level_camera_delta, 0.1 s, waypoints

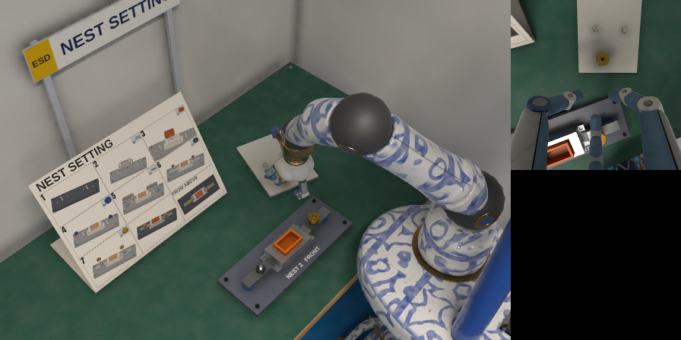R 84 1114 943, -2 96 28, 100 2 -2, 44, tips 0 -30 146, 26 15 146, -26 15 146. Base. Camera 1214, 0 75 66, 100 0 0

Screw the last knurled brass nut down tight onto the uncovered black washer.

R491502523494475493499t500500500i500500500m500500500 B499501500
